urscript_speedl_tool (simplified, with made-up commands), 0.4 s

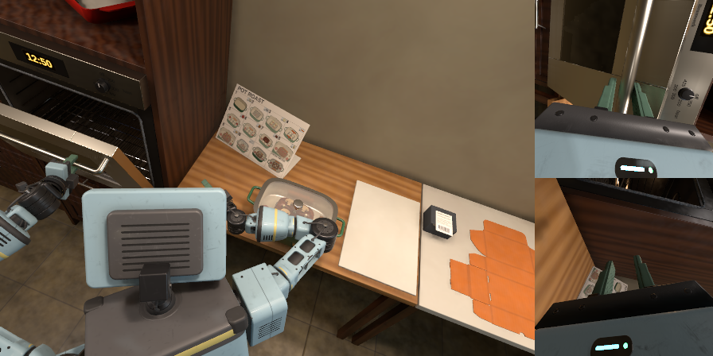R -80 1031 771, -59 9 80, -38 -91 -18, 34. L -492 858 682, -3 32 95, 11 -94 32, 28. Base. Camera 2081, 12 77 63, 99 -15 0

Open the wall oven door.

right: speedl(in_tool([0.000, 0.000, 0.000, 0.00, 0.00, 0.00]), a=5)
right: rq_move(176)
left: speedl(in_tool([0.048, -0.204, -0.132, -0.19, 0.00, -0.05]), a=5)
left: rq_move(193)
set_base([0.000, 0.000, 0.000])
